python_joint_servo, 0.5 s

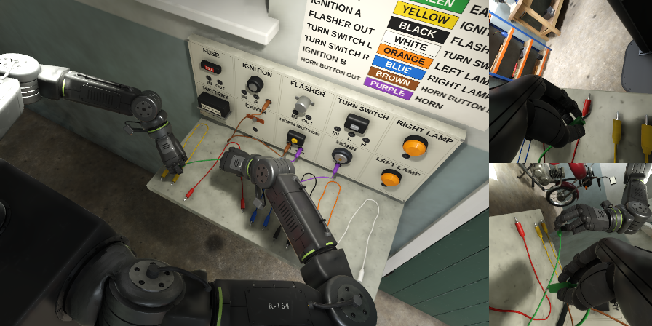R joints 46 57 -64 113 94 -40 -73, 464 -108 133, 44 25 -87, -22 96 16, 4, tips 12 29 104, 20 45 105, 6 45 105, -9 36 47, -18 35 43. L joints 74 39 -100 103 106 -53 -80, 411 54 82, 17 -8 -98, 62 78 4, 7, tips 13 -28 104, 20 -48 105, 5 -48 105, -8 -33 49, -18 -33 45. Torso joints 764. Base. Camera 82 -361 868, 47 27 -84, 49 -87 -1
right.servo_j([0.801, 0.993, -1.114, 1.976, 1.633, -0.699, -1.281])
right.gripper.move(0.004)
right.move_thumb(0.012, 0.029, 0.104)
right.move_index(0.020, 0.045, 0.105)
right.move_middle(0.006, 0.045, 0.105)
right.move_ring(-0.009, 0.036, 0.047)
right.move_little(-0.018, 0.035, 0.043)
left.servo_j([1.300, 0.682, -1.740, 1.796, 1.849, -0.920, -1.403])
left.gripper.move(0.007)
left.move_thumb(0.013, -0.028, 0.104)
left.move_index(0.020, -0.048, 0.105)
left.move_middle(0.005, -0.048, 0.105)
left.move_ring(-0.008, -0.033, 0.049)
left.move_little(-0.018, -0.033, 0.045)
torso.move(0.764)
base.move(0.000, 0.000, 0.000)

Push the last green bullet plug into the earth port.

right.servo_j([0.903, 0.758, -1.283, 2.009, 0.861, -0.851, -1.173])
right.gripper.move(0.000)
right.move_thumb(0.013, 0.042, 0.101)
right.move_index(0.019, 0.041, 0.103)
right.move_middle(0.004, 0.037, 0.101)
left.servo_j([1.286, 0.950, -1.713, 2.073, 1.663, -0.694, -1.593])
left.gripper.move(0.000)
left.move_thumb(0.013, -0.041, 0.100)
left.move_index(0.019, -0.042, 0.103)
left.move_middle(0.004, -0.041, 0.102)
left.move_ring(-0.009, -0.035, 0.047)
left.move_little(-0.018, -0.035, 0.043)
